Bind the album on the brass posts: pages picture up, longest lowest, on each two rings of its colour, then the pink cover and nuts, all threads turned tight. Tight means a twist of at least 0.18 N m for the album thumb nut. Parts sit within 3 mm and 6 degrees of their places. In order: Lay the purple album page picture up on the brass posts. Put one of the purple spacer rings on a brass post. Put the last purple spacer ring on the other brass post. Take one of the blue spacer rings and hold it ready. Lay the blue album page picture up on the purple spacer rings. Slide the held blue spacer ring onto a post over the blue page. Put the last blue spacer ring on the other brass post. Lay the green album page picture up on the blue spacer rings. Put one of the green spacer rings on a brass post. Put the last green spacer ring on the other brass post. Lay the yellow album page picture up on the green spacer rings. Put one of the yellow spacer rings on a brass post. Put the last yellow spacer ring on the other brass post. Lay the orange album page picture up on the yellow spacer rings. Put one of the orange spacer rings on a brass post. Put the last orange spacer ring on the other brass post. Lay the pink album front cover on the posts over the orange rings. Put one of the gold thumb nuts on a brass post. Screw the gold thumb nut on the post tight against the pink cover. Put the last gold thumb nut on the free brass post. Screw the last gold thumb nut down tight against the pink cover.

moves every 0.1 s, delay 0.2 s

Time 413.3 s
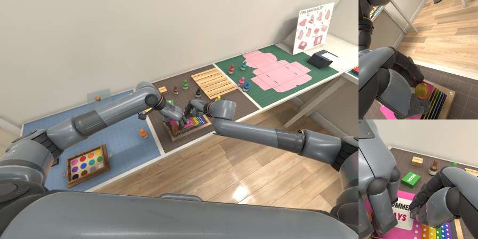C555 R511637352458591495473492596000t516541623i524552624m506549623r487541561e609577278 L494636337503600500400503509033t517478623i526428624m506428624r487460567e401587288 E504556

L502500499501451500500
L502500499501450500500
L502500500501450500500
L501500500501450500500
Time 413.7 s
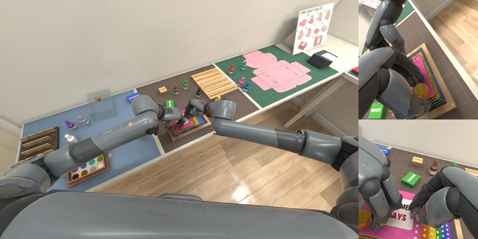C555 R511637352458591496473492596000t516541623i524552625m506549623r487541561e609577278 L494637337502600501419503441033t517478623i526428624m506428624r487460567e399597273 E504556

L501500500501451500500
L501502500501457501500
L502504499500467501500t500498500i500502500m500502500
L501503500500482501500t500496500i500504500m500504500
